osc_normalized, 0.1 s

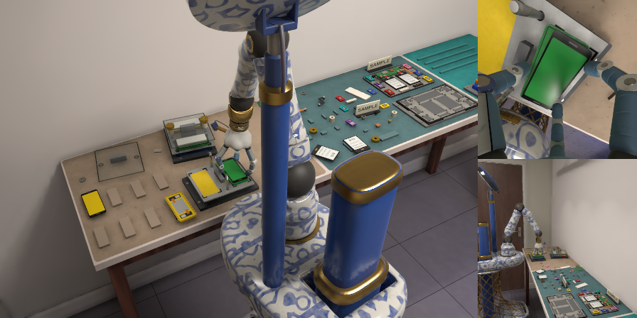R 376 -30 58, 2 12 -99, -14 -98 -12, 79, tips 0 -48 146, 41 23 147, -41 24 147. Base. Camera -598 571 1046, 65 -41 -64, -56 -83 -4

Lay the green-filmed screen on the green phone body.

[-0.001, -0.011, 0.003, 0.000, 0.000, 0.000, -0.12, 0.000, 0.000, 0.000, 0.000, 0.000, 0.000, 0.000, 0.000, 0.000, 0.000, 0.000, 0.000]
